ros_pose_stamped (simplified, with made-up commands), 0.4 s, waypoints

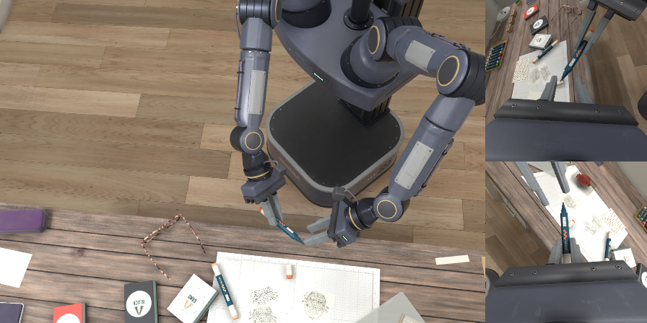R 557 327 109, 20 71 -67, 91 12 40, 15. L 519 421 128, 68 -38 -63, -71 -57 -42, 36. Camera 798 672 1342, -20 -39 -90, -79 61 -8
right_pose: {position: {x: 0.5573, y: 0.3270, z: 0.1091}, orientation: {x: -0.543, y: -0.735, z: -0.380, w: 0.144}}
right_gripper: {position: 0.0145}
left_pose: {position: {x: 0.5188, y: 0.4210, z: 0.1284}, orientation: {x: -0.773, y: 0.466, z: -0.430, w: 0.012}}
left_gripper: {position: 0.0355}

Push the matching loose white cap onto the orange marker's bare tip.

right_pose: {position: {x: 0.5899, y: 0.2883, z: 0.1183}, orientation: {x: -0.644, y: -0.652, z: -0.351, w: 0.194}}
right_gripper: {position: 0.0000}
left_pose: {position: {x: 0.5342, y: 0.4209, z: 0.1251}, orientation: {x: -0.836, y: 0.336, z: -0.431, w: 0.039}}
